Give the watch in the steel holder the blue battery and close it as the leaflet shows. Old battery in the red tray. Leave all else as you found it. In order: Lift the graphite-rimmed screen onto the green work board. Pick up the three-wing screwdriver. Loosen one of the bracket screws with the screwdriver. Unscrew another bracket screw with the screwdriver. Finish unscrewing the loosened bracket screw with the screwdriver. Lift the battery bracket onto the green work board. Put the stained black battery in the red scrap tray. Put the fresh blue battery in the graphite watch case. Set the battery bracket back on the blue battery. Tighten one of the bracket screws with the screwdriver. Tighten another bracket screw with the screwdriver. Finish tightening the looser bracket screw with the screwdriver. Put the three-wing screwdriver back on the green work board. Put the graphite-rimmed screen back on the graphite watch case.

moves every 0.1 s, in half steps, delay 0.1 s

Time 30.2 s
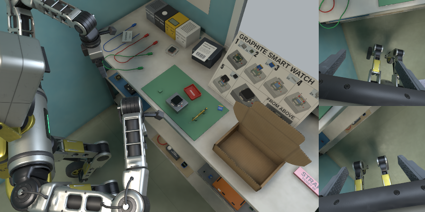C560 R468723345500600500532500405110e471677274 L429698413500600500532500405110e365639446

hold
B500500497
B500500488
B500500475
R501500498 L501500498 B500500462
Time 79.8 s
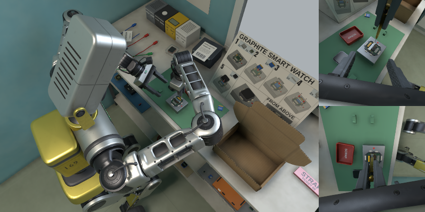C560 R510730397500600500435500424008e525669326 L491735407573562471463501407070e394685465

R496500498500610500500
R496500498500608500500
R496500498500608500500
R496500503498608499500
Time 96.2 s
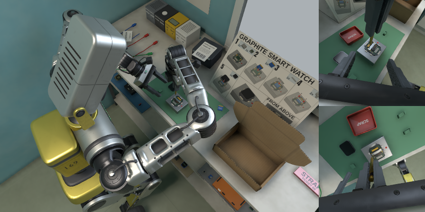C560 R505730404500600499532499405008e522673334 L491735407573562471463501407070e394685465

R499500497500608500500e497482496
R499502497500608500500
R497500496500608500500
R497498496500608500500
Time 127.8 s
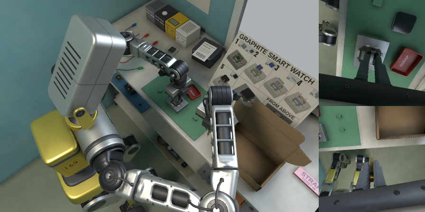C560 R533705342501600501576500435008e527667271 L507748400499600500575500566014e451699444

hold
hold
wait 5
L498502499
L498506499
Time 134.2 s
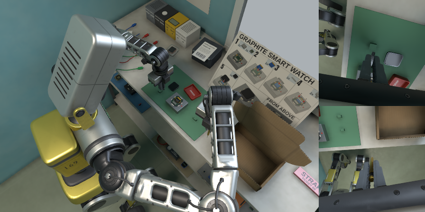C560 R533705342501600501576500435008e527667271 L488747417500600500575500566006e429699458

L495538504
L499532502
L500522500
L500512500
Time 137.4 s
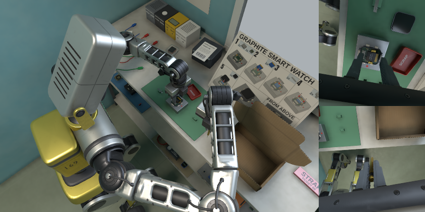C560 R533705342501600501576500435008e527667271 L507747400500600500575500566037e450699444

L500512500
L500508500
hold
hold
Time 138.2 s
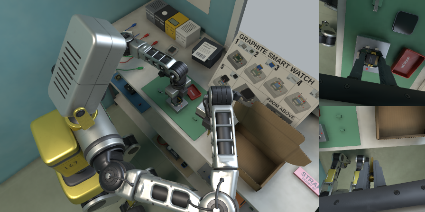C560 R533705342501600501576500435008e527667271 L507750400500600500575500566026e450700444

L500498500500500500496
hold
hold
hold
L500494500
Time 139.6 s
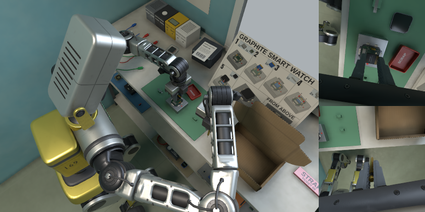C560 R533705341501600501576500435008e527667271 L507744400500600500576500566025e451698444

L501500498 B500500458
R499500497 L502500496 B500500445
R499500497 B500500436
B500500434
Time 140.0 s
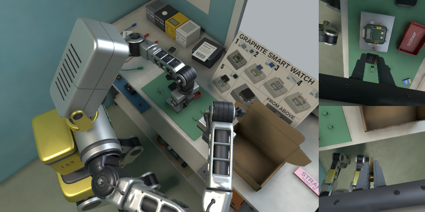C560 R533705326501600501567500426008e519667259 L515744387500600500584500555025e463698440

B500500437
R500500500 B500500446
B500500460
L499500502498500499500 B500500477
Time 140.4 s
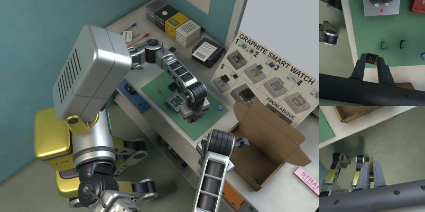C560 R529705306501600501553500415008e503668242 L522744370500600500592500539025e481698430

hold
R501500503
hold
hold
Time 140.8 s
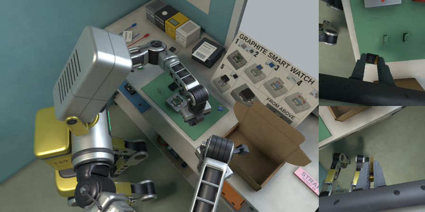C560 R528705304501600501551500414008e499667239 L523744367500600500593500537025e485698428

hold
L501492512500492500500
L502484526500478500500
L503486555500454500500
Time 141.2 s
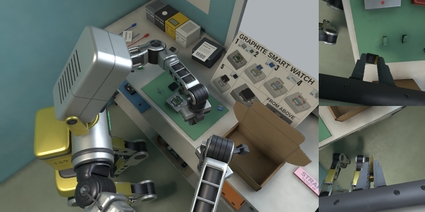C560 R528705303501600501551500414008e500667239 L523743369500600500591500541025e484698429

L502494582500434500500
L504500601500422500500
L506500607502416501500
L506500607502414501500
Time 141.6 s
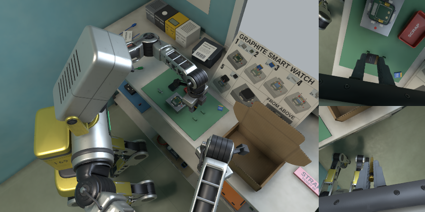C560 R528705303501600501551500414008e499668239 L524742387500600500560500580025e478697439

L505502604500416500500
L505506599500420500500
L504516588500430500500
L503536555502454501500
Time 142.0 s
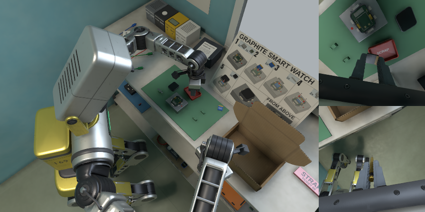C560 R528705303501600501551500414008e499668239 L525743409500600500504500600025e468697449

L502552526502478501500
L500552509
L501542503
L500530500
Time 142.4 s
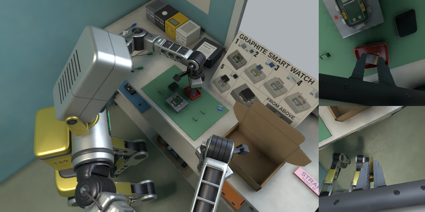C560 R528705303501600501551500414008e499668239 L525752414499600500488499599025e464701451

L499520497
L500510500
L500502500498500499510
L500500500500500500508
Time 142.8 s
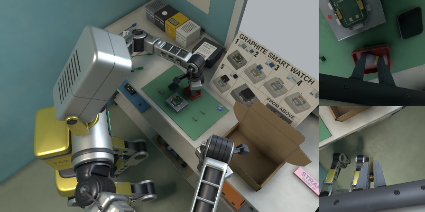C560 R528705303501600501551500414008e499667239 L525756414500600500488500599025e464703451

L500500500500500500500
hold
hold
hold
L500484500
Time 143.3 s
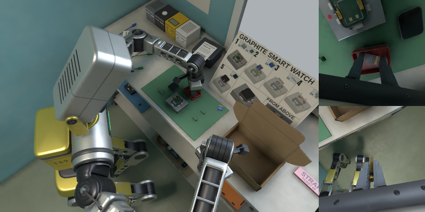C560 R528705303501600501551500414008e499667239 L525756414500600500488500599033e463703451

L501470498
L506458497500502500500
L514458489500506500503
L539472473500514500500
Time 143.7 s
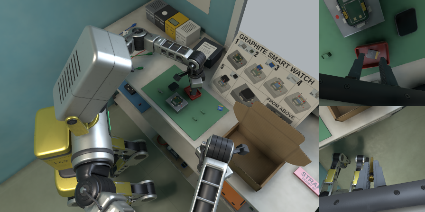C560 R528705303501600501551500414008e499667239 L526750414500600500489500599036e464701451

L563490456500524500500
L579500448500530500500
L580500445500532500504
L580500445501532498500
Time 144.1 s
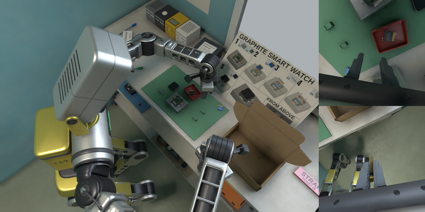C560 R528705303501600501551500414008e499667239 L540747405499600500507500600040e475699441

L579502447501530498500
L568512456501526498500
L551522466501520498500
L530528482
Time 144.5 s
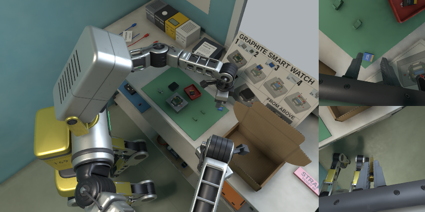C560 R528705303501600501551500414008e499667239 L555749394499600500528500596040e487696423

L510530494
L502520501
hold
L500500500
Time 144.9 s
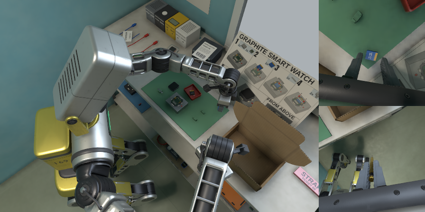C560 R528705304501600501551500414008e499667239 L557753393500600501530500595040e489698417

hold
hold
hold
L498510499499502502496
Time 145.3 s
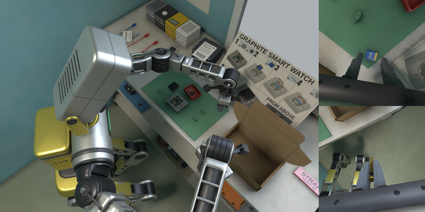C560 R528705303501600501551500414008e499667239 L557753393500600500530499595040e489698417

L496518498
L499520497
L500514500
L500508500
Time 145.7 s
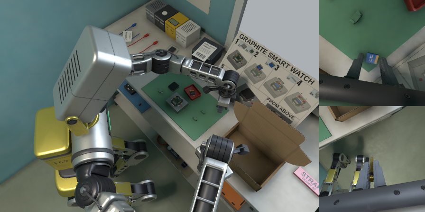C560 R528705303501600501551500414008e499668239 L557757392499600500531500595036e489699416

hold
hold
L500500500498500499496
hold
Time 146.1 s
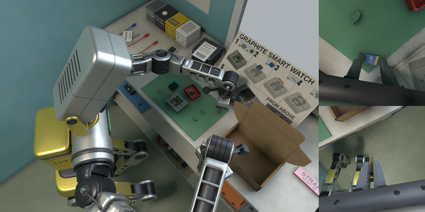C560 R528705303501600501551500414008e499667239 L557757393499600500531500595034e489699416

L500500500500500500496
hold
L500500500500500500496
hold
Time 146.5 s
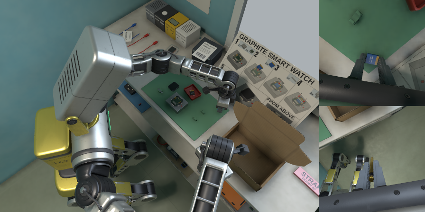C560 R528705303501600501551500414008e499667239 L557757392500600500531500595025e489700417

L500500500500500500496
hold
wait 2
L500486500
L497470501
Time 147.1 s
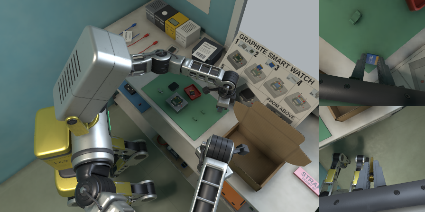C560 R528705303501600501551500414008e499667239 L557757392500600500531500595025e489700417

L484452501
L466446500
L448456500
L438470502
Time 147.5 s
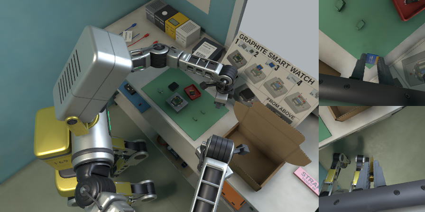C560 R528705303501600501551500414008e499667239 L552747392500600500531500595025e488696422

L445480501
L462488500
L482494500
hold
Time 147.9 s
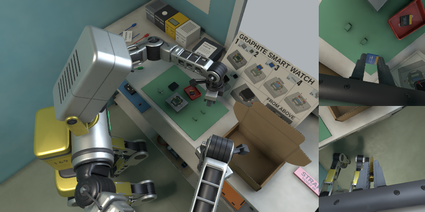C560 R528705303501600501551500414008e499668239 L542743393500600500531500595025e483696432

L500500500
hold
B500500501
B500500510
B500500525
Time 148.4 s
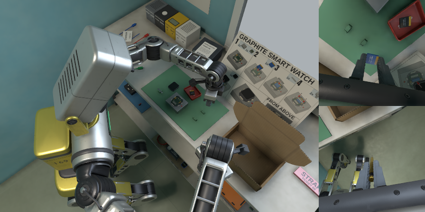C560 R529705304501600501551500414008e500667239 L542743393500600500530500595025e482696432

L498500504 B500500542
R501500503 B500500555
L499500502500498500500 B500500564
R499500502 B500500566
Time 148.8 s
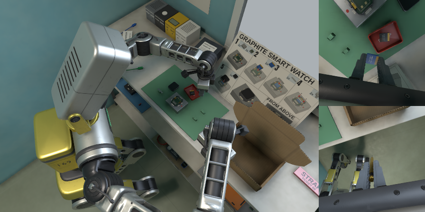C560 R532705319501600501562500421008e510667249 L533743409500600500517500598025e471696439

B500500562
B500500553
B500500540
B500500524
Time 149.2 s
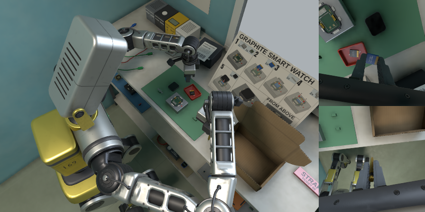C560 R533705339501600501575500433008e525667267 L519743428500600500499500600025e451696447

R501500498 L501500498
hold
R501500498 L501500498
hold
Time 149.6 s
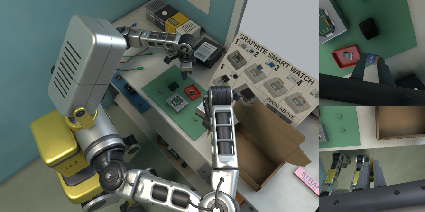C560 R533705342501600501576500435008e527667271 L516743430500600500497500600025e447696448

hold
L496500487500512500500
L490500468500526500500
L483500446500544500500
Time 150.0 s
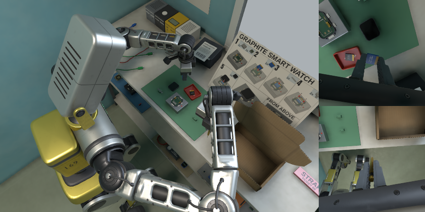C560 R533705342501600501576500435008e527668271 L516743428500600500503500600025e447696448

L478500430500560500500
L475500417500570500500
L473500414500574500500
L473502416499570502500
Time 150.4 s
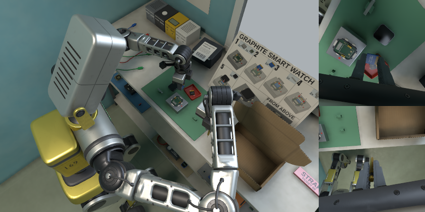C560 R533705342501600501576500435008e527668271 L511743413500600501546499589025e448697447

L477506427499560502500
L486516457498538499500
L495524484
L499518497500502500500
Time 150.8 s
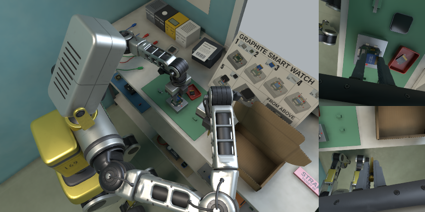C560 R533705342501600501576500435008e527667271 L507746400500600500575500566025e451698444

hold
hold
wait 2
L500508500
L499514502
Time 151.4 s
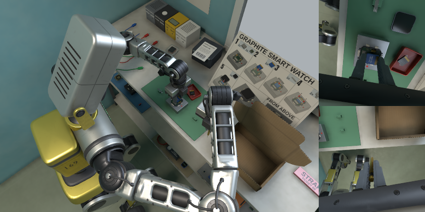C560 R533705342501600501576500435008e527667271 L507747400500600500575500566025e450699444

L499512502
hold
hold
hold
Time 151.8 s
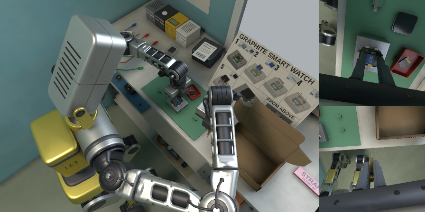C560 R533705342501600501576500435008e527668271 L507749400500600500575500566025e450700444

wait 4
L500502500
L500504500
L500504500
hold
L500502500
hold
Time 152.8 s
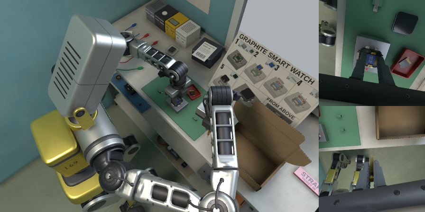C560 R533705342501600501576500435008e527668271 L507750400500600500575500566025e450700444

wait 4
L500500500500500500510
L500500500500500500508
hold
hold
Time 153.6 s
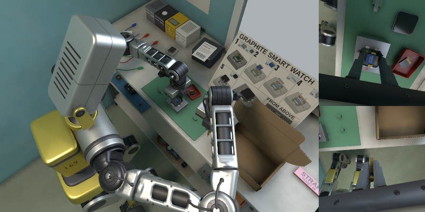C560 R533705342501600501576500435008e527668271 L507750400500600500575500566033e450700444

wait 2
L496486503
L489474508500500500496
L467478528
L445492550499500502496
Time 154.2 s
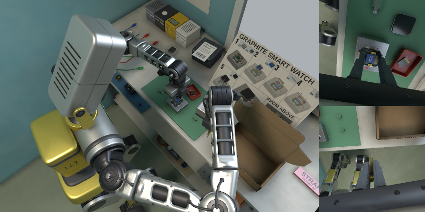C560 R533705342501600501576500435008e527667271 L506747401500600500575499566029e449699445

L428500564
L426504565500500500496
L438514554
L455526540499500502497
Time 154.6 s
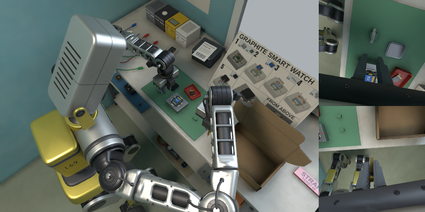C560 R533705342501600501576500435008e527668271 L492746413500600500575500566021e434699456

L476534521
L492536507
L500522500
hold
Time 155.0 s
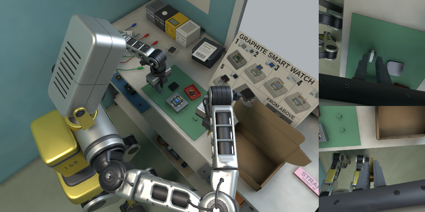C560 R533705342501600501576500435008e527668271 L486753418500600500575500566018e426701459

hold
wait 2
L500506500500498500496
L500510500
L500512500500498500500
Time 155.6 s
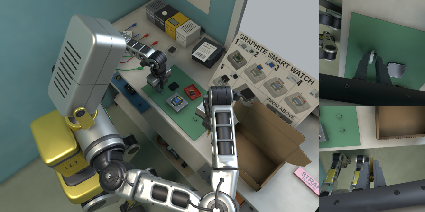C560 R533705342501600501576500435008e527667271 L486754418500600500575500566014e426702458

L500508500
L500506500
hold
hold
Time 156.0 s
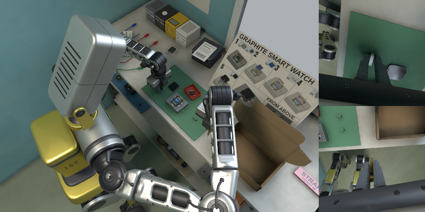C560 R533705342501600501576500435008e527667271 L486756419500600500574500567014e426703458

hold
hold
hold
hold
hold
L499500497
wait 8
L501500503
hold
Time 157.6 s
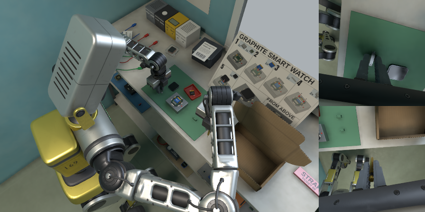C560 R533705342501600501576500435008e527668271 L486756418500600500574500567014e426703458

hold
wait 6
L499500497
hold
hold
